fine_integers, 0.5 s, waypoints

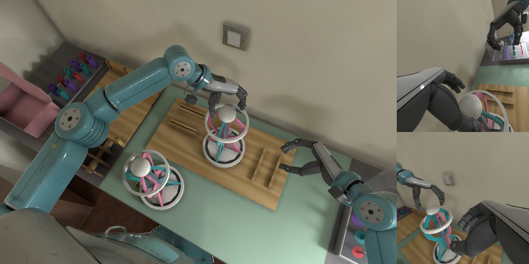R 465 -310 349, -3 77 -64, 100 4 0, 34, tips 15 22 125, 21 71 125, 4 71 125. L 571 -121 336, -20 -19 -96, -59 81 -3, 75, tips 15 -1 124, 22 -91 125, 4 -91 126. Base. Camera 225 -183 936, 38 19 -91, 32 -95 -7
46493,-30967,34887,-16668,-17291,-7774,3379,1508,2225,12458,2146,7108,12508,393,7099,12531,57129,-12110,33625,8828,-27434,1689,7474,1461,-148,12429,2168,-9144,12523,441,-9101,12561,0,0,0

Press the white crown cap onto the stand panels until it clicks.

46487,-30949,34900,-16670,-17292,-7773,3403,1515,2192,12412,2098,7132,12510,439,7161,12501,52808,-6087,37598,8128,-24982,2255,7462,1559,-208,12423,2163,-9182,12519,449,-9127,12560,-10,12,0
